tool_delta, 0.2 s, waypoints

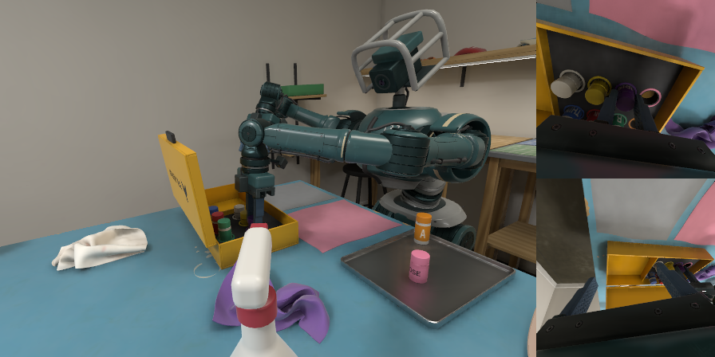R -57 172 912, -33 86 -38, 76 0 -65, 100. L -50 286 616, -8 100 -5, 47 0 -88, 28. Base. Camera 338, -2 29 96, 100 6 0

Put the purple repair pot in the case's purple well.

R500499501 L500499503500499500507 B499500500
